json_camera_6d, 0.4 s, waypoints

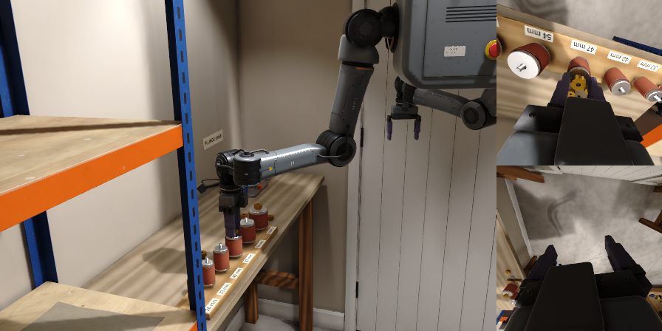R 618 -116 1824, 4 96 28, 99 -1 -10, 94. L -45 192 1368, 4 96 27, -29 27 -92, 37. Base. Camera 668, -4 -96 -27
{"right": {"position": [0.618, -0.116, 1.824], "rotation": [0.099, -0.277, 0.956, 0.994, -0.008, -0.105], "gripper": 0.094}, "left": {"position": [-0.045, 0.192, 1.368], "rotation": [0.957, 0.045, -0.287, -0.288, 0.271, -0.918], "gripper": 0.037}, "base": [0.000, 0.000, 0.000]}

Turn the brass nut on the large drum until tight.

{"right": {"position": [0.618, -0.117, 1.824], "rotation": [0.099, -0.277, 0.956, 0.994, -0.008, -0.105], "gripper": 0.094}, "left": {"position": [-0.045, 0.192, 1.368], "rotation": [0.993, -0.066, 0.100, 0.114, 0.267, -0.957], "gripper": 0.037}, "base": [0.000, 0.000, 0.000]}
